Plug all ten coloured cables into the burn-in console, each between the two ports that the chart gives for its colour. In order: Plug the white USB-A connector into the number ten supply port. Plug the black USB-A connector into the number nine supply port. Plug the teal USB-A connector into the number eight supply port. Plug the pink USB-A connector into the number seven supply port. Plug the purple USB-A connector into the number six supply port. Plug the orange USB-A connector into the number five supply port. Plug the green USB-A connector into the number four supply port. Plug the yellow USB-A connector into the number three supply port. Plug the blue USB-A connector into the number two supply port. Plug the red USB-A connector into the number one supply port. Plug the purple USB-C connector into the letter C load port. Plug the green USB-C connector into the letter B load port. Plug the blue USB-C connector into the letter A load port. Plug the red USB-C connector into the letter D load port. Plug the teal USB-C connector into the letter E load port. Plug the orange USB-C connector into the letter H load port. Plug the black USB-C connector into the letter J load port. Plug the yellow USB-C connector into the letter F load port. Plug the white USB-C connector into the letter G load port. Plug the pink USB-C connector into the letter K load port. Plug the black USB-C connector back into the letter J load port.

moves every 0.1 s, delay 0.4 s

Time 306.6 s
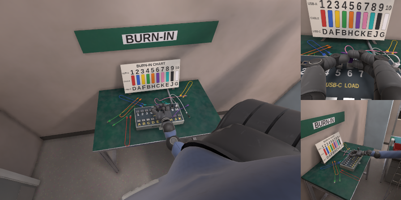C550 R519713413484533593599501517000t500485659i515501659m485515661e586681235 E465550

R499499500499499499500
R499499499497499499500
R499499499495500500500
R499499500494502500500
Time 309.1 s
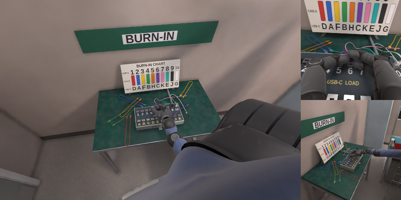C550 R519714413483544588598502518000t500485659i515500658m485515661e587681238 E465550

R499505499500500500500
hold
R500503500
hold
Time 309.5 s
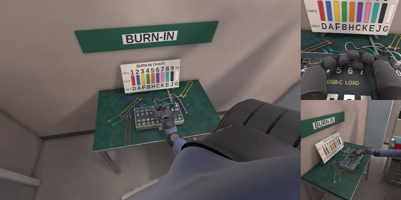C550 R519714413484544588599502516000t500486659i515500658m485515661e585682238 E465550

hold
R499501500t500511494i500495497m500488494
R499500500t500513492i500494496m500486493
Rt500509494i500500498m500490495
Rt500501498i500510501m500497497
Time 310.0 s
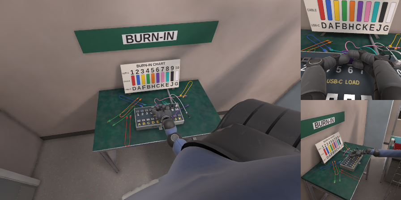C550 R519715413484545588598502517000t500486659i515500658m485515661e586681238 E465550

Rt500495500i500517502m500502499
Rt500494501i500518503m500503499
R500499499t500493501i500516502m500503499
Rt500497500i500511501m500503500
Ri500508501
Rt500501500i500505502
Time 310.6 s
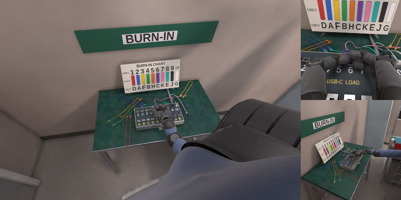C550 R519715413484545588598502517007t500484658i515511659m485516660e586681238 E465550

R501495499m500500501
R501490498501500500500i500502502
R500485497506504497500i500501501m500499500e490502494
R498484497510508495500i500496500e473505489
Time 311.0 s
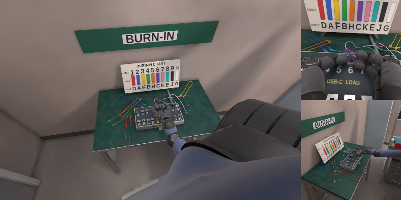C550 R519715412484545588598502517019t500479658i515522659m485519660e586681238 E465550

R495489499511508494500i500495499e465507490
R493496501509507494500e467507495
R493500503506505497500
R494500504
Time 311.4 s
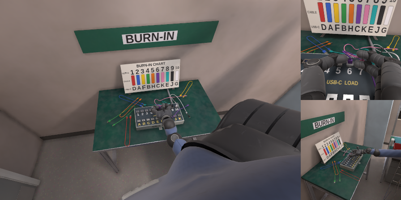C550 R519711412488540591599499514019t500480659i515524661m485519660e581682235 E465550

hold
hold
hold
R499498499
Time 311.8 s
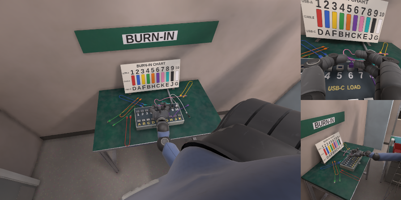C550 R518709414498531595600492505016t500480659i515519660m485518660e572684234 E465550

hold
hold
hold
R500499499
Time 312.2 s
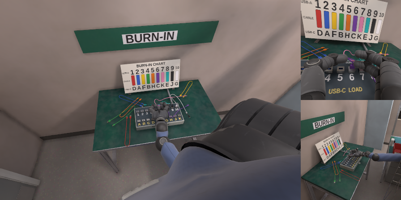C550 R517710414498530595600492505016t500480659i515519660m485518660e571684234 E465550

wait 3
R500494495t500498500i500501500m500502500
R500488490499499498500
R500477482496497490500
R500467477492493482500i500501500
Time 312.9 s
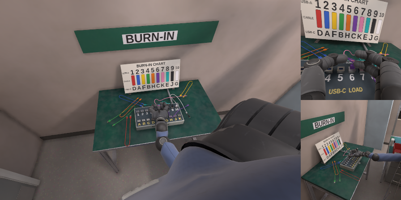C550 R517710414498530595600492505016t500480659i515519660m485518660e571684234 E465550

R497462480489489476500e515498505
R494462486488485473500
R491465493488483472500
R488471503488482474500
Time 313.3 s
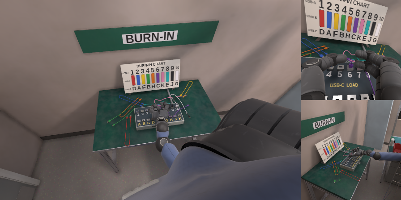C550 R517701407497537593597479511019t500478659i515520660m485520660e574683231 E465550

R485477511489481476500
R484480514490482478500
R487486511492486483500
R491491508495490489500
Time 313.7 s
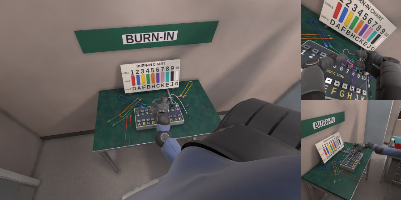C550 R514688404494554584576448539020t500478659i515521660m485520660e576685241 E465550

R494494505496492491500
R494493505496492492500e509499534
R494494506496492492500e504499532
R494494507496492492500e499499533
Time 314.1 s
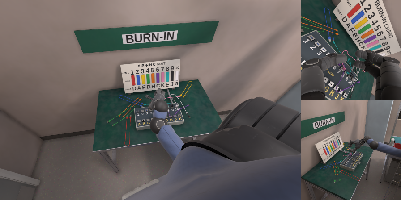C550 R509683408491564576551437559020t500478659i515521660m485520660e574687259 E465550

R493494505496492492500e504497539
R493493505496492492500
R491494507495490491500
R491494511494487488500
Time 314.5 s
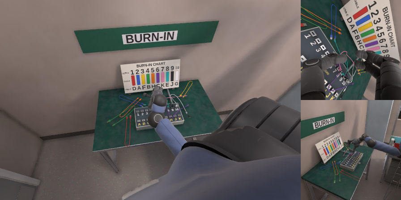C550 R506681412490569572535435567020t500478659i515521660m485520660e576687273 E465550

R489494512493485487500e515485545
R488492513493483486500e491496524
R484492512492481485500e471505517
R477492520489474481500e452507525
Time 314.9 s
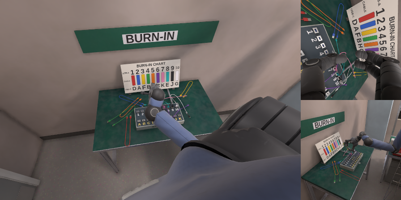C550 R503680415490575566515436575020t500478659i515521660m485520660e591679300 E465550

R471496529485468477500e436506535
R467502535483466478500e428501539
R467508537482467480500
R470523534482471485500
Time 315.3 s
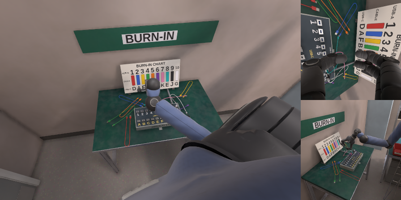C550 R497678422493584553477447581020t500478659i515521660m485520660e586675315 E465550

R476539529483475490500
R482552521483481496500
R488558514484488501500
R493561508488493503500
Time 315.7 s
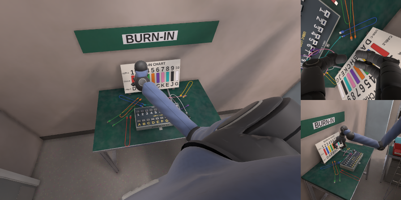C550 R484684437500596527429482568020t500478659i515521660m485520660e557674330 E465550

R496560505493495503500
R499552502498497502500
R501541500
R502528499502501500500
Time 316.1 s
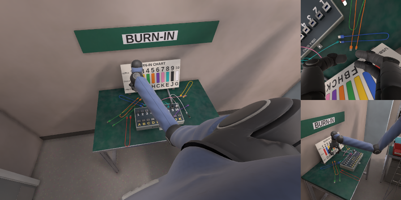C550 R478709444498600501416497553020t500478659i515521660m485520660e532674329 E465550

R503517499
R503508500
hold
R500499499
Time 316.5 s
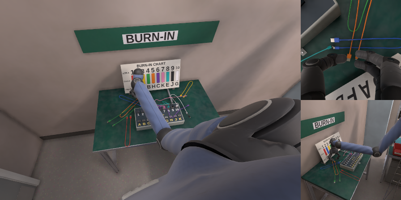C550 R477728444495600498414497551020t500478659i515521660m485520660e523675325 E465550

hold
hold
hold
hold
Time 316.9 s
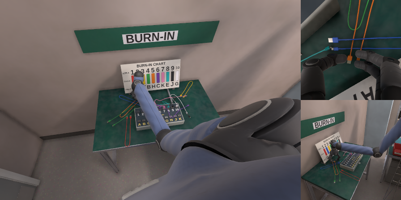C550 R478730445496600499414497551020t500478659i515521660m485520660e523676324 E465550

R501498499
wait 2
R500498498
hold
R500499499t500501500i500499500
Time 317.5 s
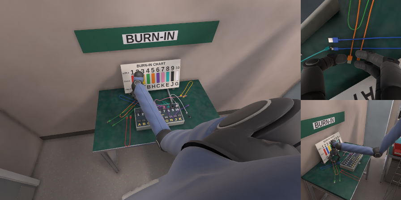C550 R478730445496600499414497551020t500478659i515521660m485520660e523676324 E465550

R500501499499500500500t500503499i500497499m500498499
R500503499498500501500t500501500i500499500m500499500
R500503499498500501500t500503499i500497499m500497499
R500503499498500501500t500500501i500499500m500500501
R500503499t500501500m500499500
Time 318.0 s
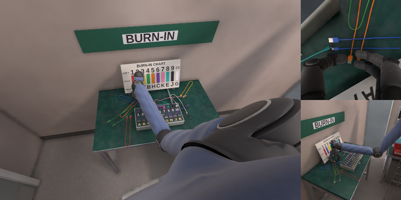C550 R478731445496600498414497551018t500479659i515520660m485520660e523676324 E465550

R499503499
R500502499m500499500
R500501499
R501500498
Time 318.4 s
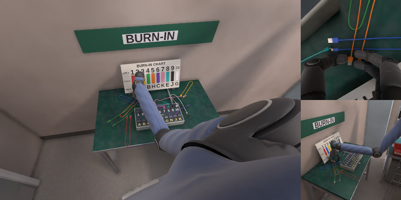C550 R478733445494600495414497551015t500481659i515518660m485519660e521675324 E465550

R501499498t500499500
R503498498
R504498497
R504499496
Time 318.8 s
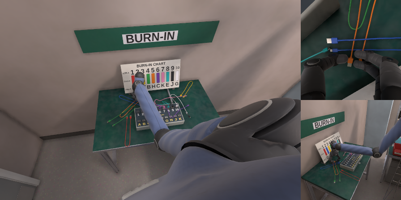C550 R478735444494600495414497551015t500481658i515518660m485518660e521675324 E465550

R504500496
R502500497
R501501498
R500502499
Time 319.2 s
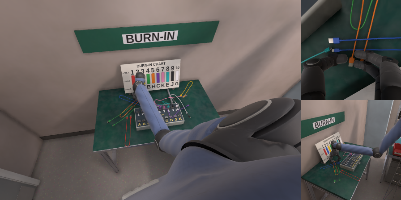C550 R480735444494600496414497551016t500480658i515518660m485518660e522676323 E465550

R501502499
R500498498
Rm500501501
hold
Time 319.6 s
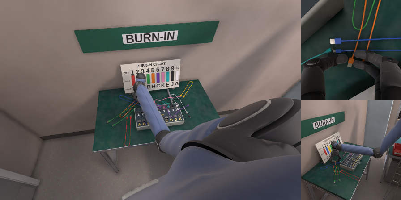C550 R480736443494600496414497551015t500480658i515518660m485517660e522676323 E465550

hold
hold
hold
R499497499501508500500
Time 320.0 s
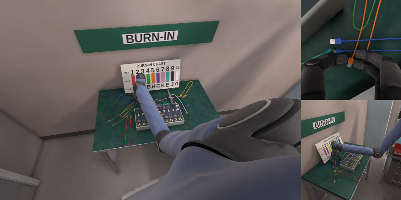C550 R480735443494600496414497551015t500480658i515518660m485518660e522676322 E465550

R498497499502515500500
R498498498502511499500
hold
hold
hold
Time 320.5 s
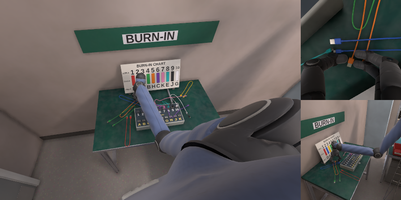C550 R480735443494600497419497558016t500480658i515518660m485518660e522677322 E465550

hold
R499498499
hold
R499498499
hold
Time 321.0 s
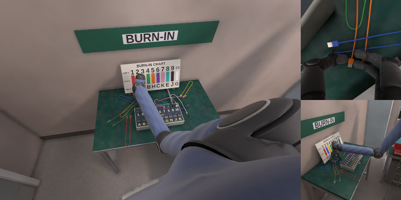C550 R480735443495600499422497563016t500480658i515518660m485518660e523677322 E465550

hold
hold
R500499499
Rt500505500i500495500m500495500
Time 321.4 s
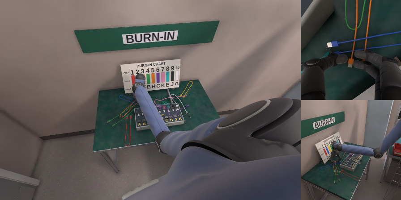C550 R479735443495600499422497563016t500480658i515518660m485518660e523677322 E465550

R500499499
Ri500495500m500495500
Rt500499500i500495500m500500499
Ri500495500m500500499
Ri500495500
R500499499i500495500
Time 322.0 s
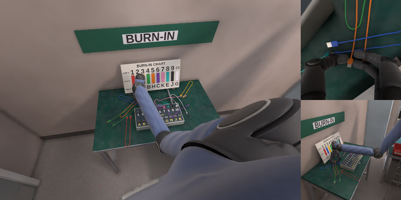C550 R479736443495600499422497563008t500484659i515514660m485515660e522677322 E465550

Ri500495500
R500500498i500495500
Ri500494499
R500499498t500503499i500498499m500499500
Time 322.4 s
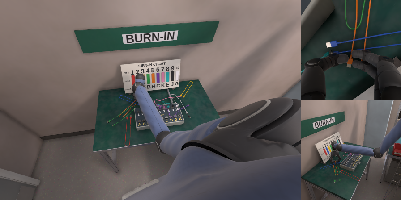C550 R479735443495600499422497563008t500482659i515510660m485515660e522677322 E465550

R500499498500500500500t500505498i500498498m500497499
hold
R500500499
Ri500498499
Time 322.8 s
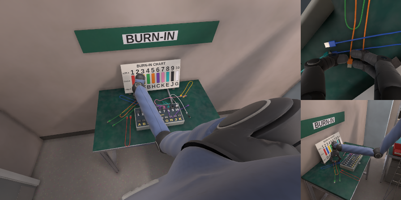C550 R479735444494600499422497563006t500482659i515506660m485515660e522677322 E465550

hold
hold
R500497499
R500495499
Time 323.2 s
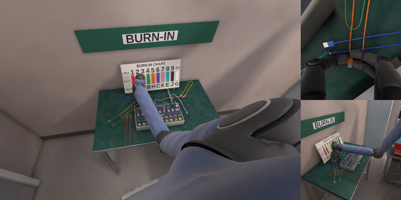C550 R479736443494600499422496563005t500484658i515507660m485515660e522677322 E465550

R500491499
R500486498
R500483498i500497499m500497499
R500483499t500504499
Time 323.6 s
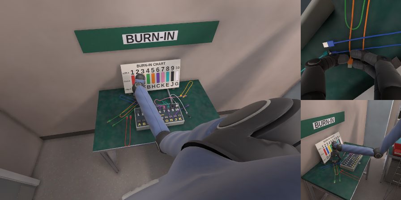C550 R479735443494600499422497563005t500484658i515507660m485515660e522677322 E465550

R500488499m500496499
Rt500504498i500497498
Rt500504498
hold
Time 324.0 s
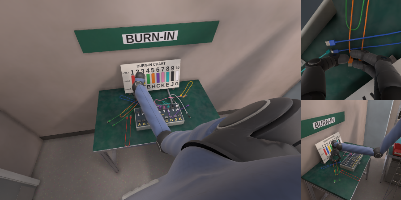C550 R479730443494600499422496563004t500484658i515506660m485514660e524677323 E465550

hold
hold
hold
hold
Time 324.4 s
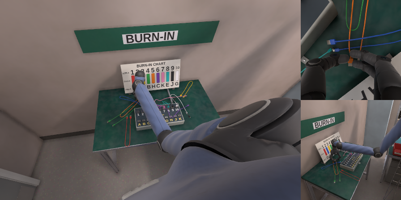C550 R479728443494600498422497563003t500484659i515506660m485514661e525676323 E465550

R500493499
R501486499501501500500
R504474498505504499500
R508465497511507498500
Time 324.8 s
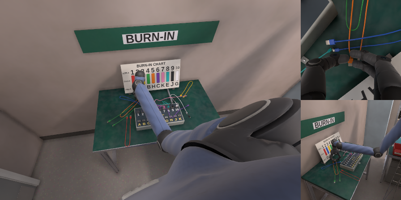C550 R480728443494600498422497563003t500484659i515506660m485514661e525676323 E465550

R512464496520513498500t500505497i500496498
R514467494528518499500t500506497m500494497
R514473493531519501500i500495497
R514481494529518503500t500507496i500495497m500493497
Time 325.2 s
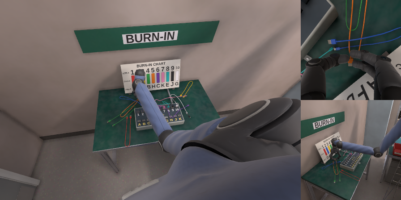C550 R481721443496600504425494566003t500484659i515506660m485514661e532678322 E465550

R514487495528517504500t500508495i500494497m500492496
R515489494529517507500t500509495i500494497m500491496
R519490493532518512500
R521490490533518517500i500494497e520513451
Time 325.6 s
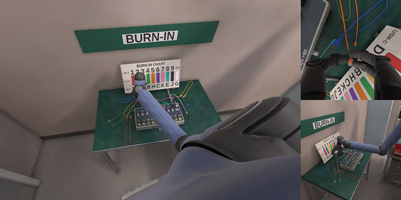C550 R486708443502590543443466575003t500485659i515505660m485514661e560680316 E465550

R522490486533518523500t500510495e520513442
R523490483530517529500e522509444
R522491479524515535500i500494497e523505448
R519490476518513539500
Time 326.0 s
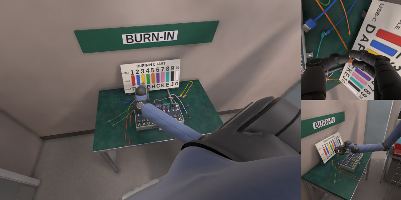C550 R493703441507565576469429563002t500485659i515504660m485514661e577680307 E465550

R516490473511512543500
R513492470505511545500
R512494468500511546500e514498454
R510500467498510546500e515496456
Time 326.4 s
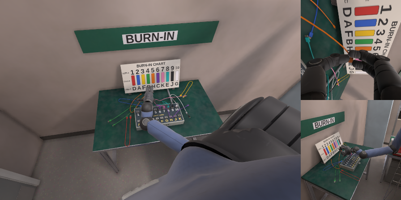C550 R502699435505536593520408534001t500485660i515503659m485514661e585683285 E465550

R509510470498509543500e516494458
R508519474499507538500
R505524482501505529500
R503527488502502520500
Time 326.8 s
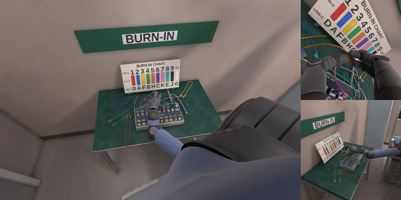C550 R507696424500533595572434523001t500485660i515503659m485514661e588684270 E465550

R502522493501501510500
R501514496
R500506498
Rt500507496i500497499m500493497
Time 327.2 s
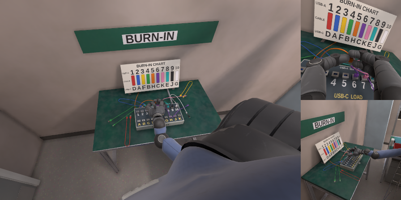C550 R509705414491532594598486513001t500485660i515503659m485514661e594681252 E465550

R500499499t500506496i500498499m500494497
hold
hold
hold
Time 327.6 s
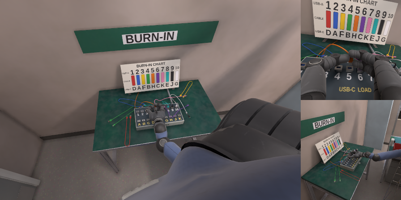C550 R510711412490531595599492513001t500485660i515503659m485514661e594681251 E465550

hold
R500498497499498501500
R501499495498496501500
R502499495498496501500
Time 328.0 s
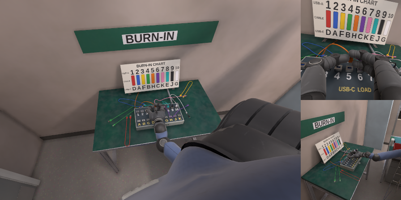C550 R510711412490531595599491513002t500485660i515503660m485514661e594681251 E465550

R501500495497496501500
R501500495497496502500
R501499496498496502500
R500499497e514494505
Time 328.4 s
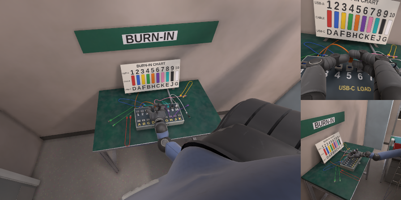C550 R511711411487533594598492517002t500485660i515503660m485514661e599679251 E465550

R500498498499499500500
hold
hold
R499499499
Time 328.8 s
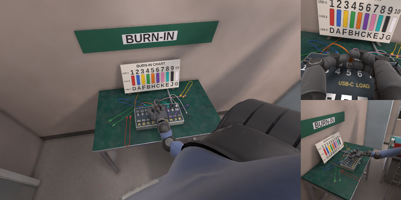C550 R511711410481535592598496522002t500485660i515503660m485514661e605676252 E465550

hold
hold
hold
R499499500499499500500
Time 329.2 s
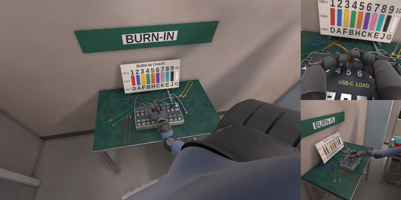C550 R511711410481536591597496522002t500485660i515503660m485514661e605676252 E465550

R499500501498496499500
R500500502498496499500
R500500501498498500500
hold
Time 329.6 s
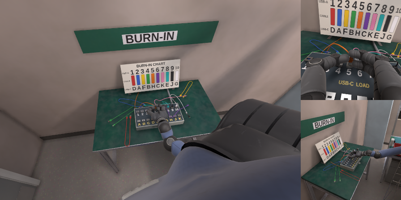C550 R511712410480537591597496523002t500485660i515503660m485514661e606676253 E465550

R499499499
hold
R500499500
R500500500
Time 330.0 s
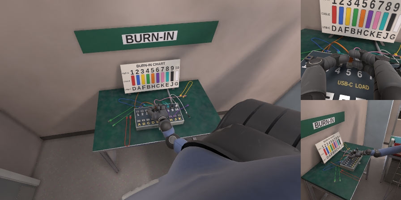C550 R510712411477539589596496526002t500485660i515503660m485514661e608675255 E465550

hold
R500498499
hold
hold
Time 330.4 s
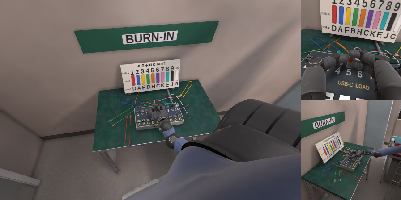C550 R510712411477539589596496526002t500485660i515503660m485514661e609675256 E465550

hold
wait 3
R499499499
hold
R499500499
